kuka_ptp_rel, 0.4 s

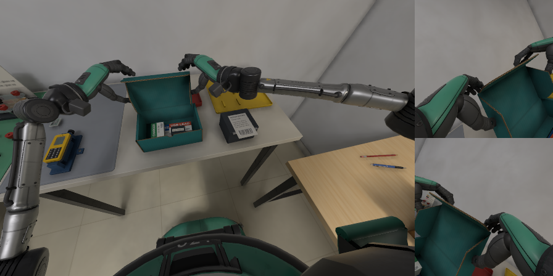R joints 89 53 -94 111 -5 -17 102, 584 -22 201, 43 56 -71, 66 34 67, 70, tips 15 4 124, 21 89 125, 4 89 125, -12 90 122, -27 88 109. L joints 18 28 0 118 57 -46 -6, 570 171 201, 52 -48 -71, -71 23 -67, 70, tips 15 -4 124, 21 -89 126, 4 -89 125, -12 -90 122, -27 -92 108. Torso joints 234. Base. Head -9 47. Camera 136 -13 474, 57 -11 -81, -16 -99 2

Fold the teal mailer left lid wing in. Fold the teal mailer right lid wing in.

R: PTP_REL {A1 1.01, A2 -0.23, A3 -0.86, A4 -0.86, A5 1.49, A6 1.67, A7 -0.66}
R: GRIP(69.9)
L: PTP_REL {A1 0.45, A2 0.18, A3 -0.06, A4 -0.41, A5 0.61, A6 -0.46, A7 -0.12}
L: GRIP(68.8)
